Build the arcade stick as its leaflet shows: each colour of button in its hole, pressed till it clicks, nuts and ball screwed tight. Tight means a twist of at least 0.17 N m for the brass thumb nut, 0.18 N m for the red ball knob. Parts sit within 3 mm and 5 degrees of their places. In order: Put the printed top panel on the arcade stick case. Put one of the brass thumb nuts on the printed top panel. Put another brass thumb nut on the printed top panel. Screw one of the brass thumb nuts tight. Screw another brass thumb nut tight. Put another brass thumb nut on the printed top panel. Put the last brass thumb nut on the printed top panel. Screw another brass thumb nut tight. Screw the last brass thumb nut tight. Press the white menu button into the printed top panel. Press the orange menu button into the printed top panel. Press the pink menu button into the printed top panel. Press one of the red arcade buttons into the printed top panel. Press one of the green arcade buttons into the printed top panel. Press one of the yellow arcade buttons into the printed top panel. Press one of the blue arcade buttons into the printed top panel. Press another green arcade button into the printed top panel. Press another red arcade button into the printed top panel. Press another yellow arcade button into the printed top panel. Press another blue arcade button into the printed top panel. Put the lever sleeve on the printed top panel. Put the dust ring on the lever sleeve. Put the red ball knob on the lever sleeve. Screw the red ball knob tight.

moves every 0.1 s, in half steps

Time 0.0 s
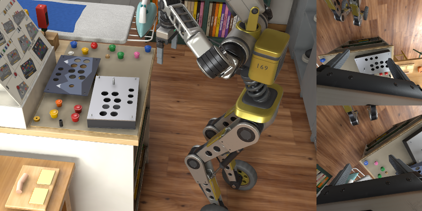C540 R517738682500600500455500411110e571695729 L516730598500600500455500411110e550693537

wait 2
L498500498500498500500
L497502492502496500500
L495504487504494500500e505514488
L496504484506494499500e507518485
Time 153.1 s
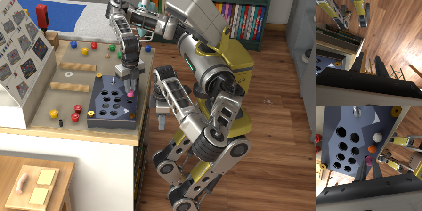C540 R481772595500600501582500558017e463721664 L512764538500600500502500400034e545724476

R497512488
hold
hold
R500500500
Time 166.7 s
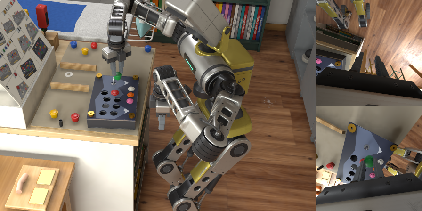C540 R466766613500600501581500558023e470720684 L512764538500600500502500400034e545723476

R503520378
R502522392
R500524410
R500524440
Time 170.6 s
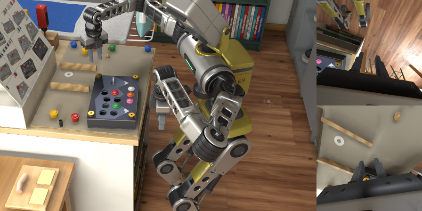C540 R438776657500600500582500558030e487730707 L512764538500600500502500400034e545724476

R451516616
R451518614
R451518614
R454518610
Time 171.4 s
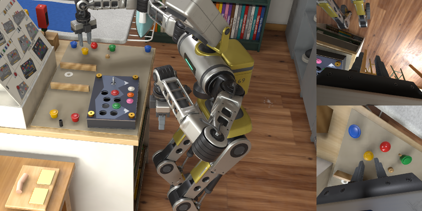C540 R422784697500600500582500558030e492733712 L512764538500600500502500400034e545724476

R493514511
hold
hold
hold
hold
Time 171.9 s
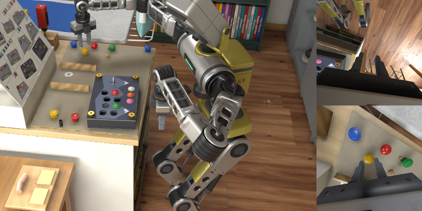C540 R421786699500600500582500558030e492733712 L512764538500600500502500400034e545724476

R498512498
R498524498
R498526498
R498520498
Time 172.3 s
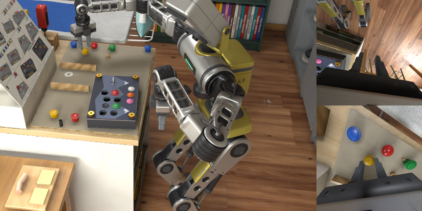C540 R420789698500600500582500558030e491734712 L512764538500600500502500400034e545724476

R500512498
R500504500
hold
R500500500500500500481
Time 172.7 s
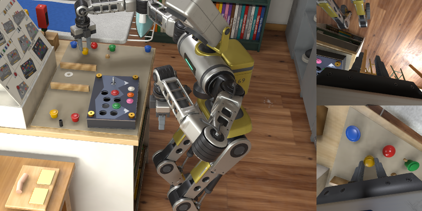C540 R420791698500600500582500558030e491734712 L512764538500600500502500400034e545724476

hold
hold
hold
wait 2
R500480496
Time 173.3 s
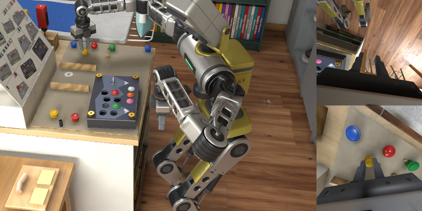C540 R420791698500600500582500558022e491734712 L512764538500600500502500400034e545724476

R505462486
R520454456
R535454427
R545460406e502486500
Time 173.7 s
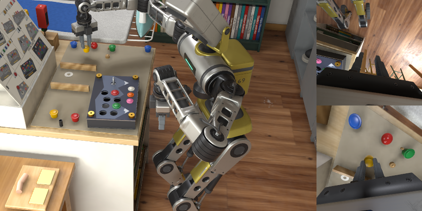C540 R424782689499600500582500558022e493733712 L512764538500600500502500400034e545724476

R548470396
R550474392
R550474390
R550472390
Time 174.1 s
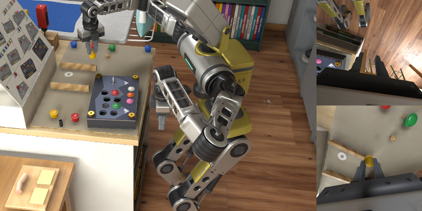C540 R434776669499600501582500558022e491731711 L512764538500600500502500400034e545724476

R550474390
R550474392e461480464
R550474392e458472456
R550474390
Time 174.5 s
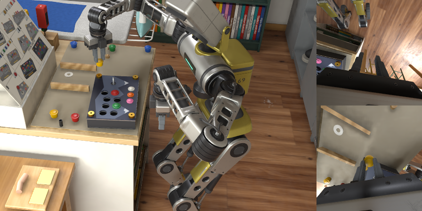C540 R446770642499600501582500558022e483726703 L512764538500600500502500400034e545724476

R550476390
R550482392
R548492392
R548506392
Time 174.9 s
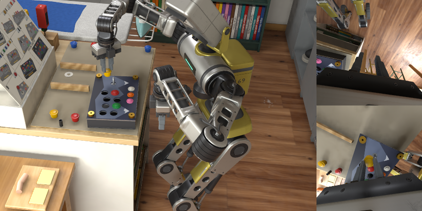C540 R457766618499600501582500558022e472721688 L512764538500600500502500400034e545724476

R548518396
R542524412e471490421
R533528429
R521526452
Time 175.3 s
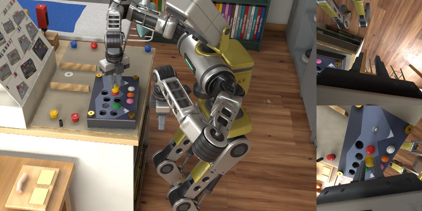C540 R466771599500600501582500558022e465720670 L512764538500600500502500400034e545724476

R510524475
R505514490
hold
hold
